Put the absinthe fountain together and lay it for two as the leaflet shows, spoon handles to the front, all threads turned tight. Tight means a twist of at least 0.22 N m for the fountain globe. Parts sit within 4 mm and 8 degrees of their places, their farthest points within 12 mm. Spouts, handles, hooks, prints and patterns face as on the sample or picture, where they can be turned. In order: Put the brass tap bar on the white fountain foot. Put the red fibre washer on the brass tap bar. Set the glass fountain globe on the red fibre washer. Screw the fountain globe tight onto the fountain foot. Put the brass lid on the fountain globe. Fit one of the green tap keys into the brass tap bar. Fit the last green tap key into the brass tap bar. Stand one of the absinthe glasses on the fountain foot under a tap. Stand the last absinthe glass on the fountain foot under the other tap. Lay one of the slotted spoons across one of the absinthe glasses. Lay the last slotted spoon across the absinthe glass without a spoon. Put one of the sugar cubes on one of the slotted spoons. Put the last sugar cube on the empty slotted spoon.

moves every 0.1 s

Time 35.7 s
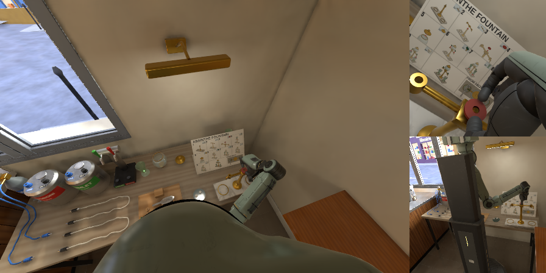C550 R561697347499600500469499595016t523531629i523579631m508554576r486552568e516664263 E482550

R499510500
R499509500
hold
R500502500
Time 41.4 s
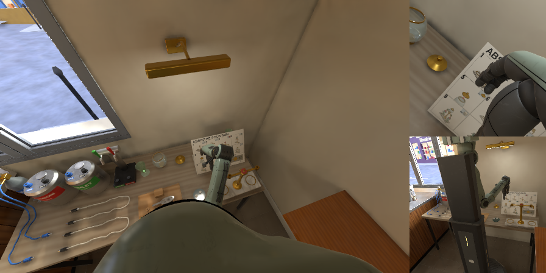C550 R500691361499600496456503590101t519497649i531619650m508615650r487548580e500666261 E482550

R450507517501496501500t500500499
R450507517501496501500t500499500
R450508517501497501500
R450508517501497501500
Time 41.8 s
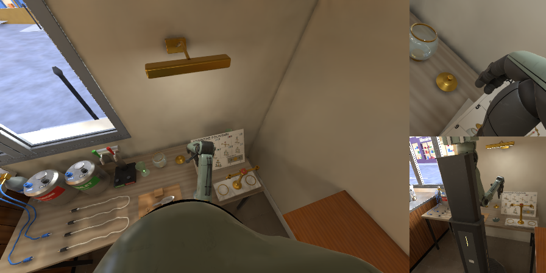C550 R478695368499600496451503587100t519496649i530616650m508615650r487548580e496666265 E482550

R451508517501496501500
R451507517501497501500
R450507517501497501500
R449507516502497501500
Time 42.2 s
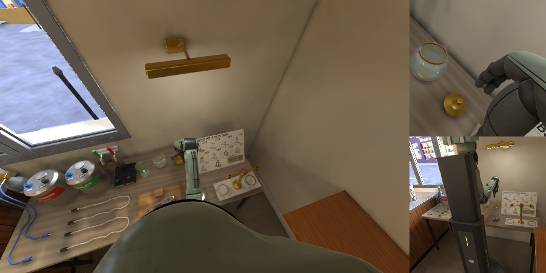C550 R456698376499600496447503585100t519496649i530616650m508615650r487548580e491664272 E482550

R450507516502497501500
R450506516501497501500
R450505516501497500500
R449505516502497500500
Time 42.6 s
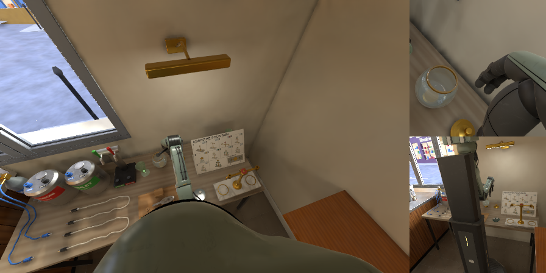C550 R433701382499600497443502582100t519496649i530616650m508615650r487548580e483660281 E482550

R449505516502498500500
R451508515502498500500
R454513514502498500500
R465520511502498500500
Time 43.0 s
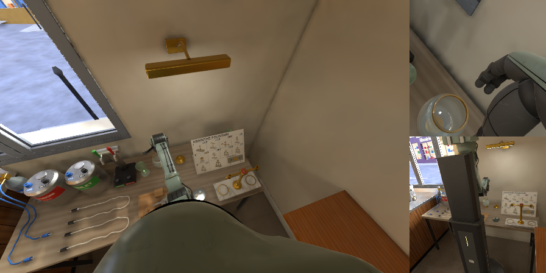C550 R412706388501600499440501580100t519496649i530616650m508616650r487548580e473654289 E482550

R477524507501498501500
R490522504501499501500
R498517502
R501509501
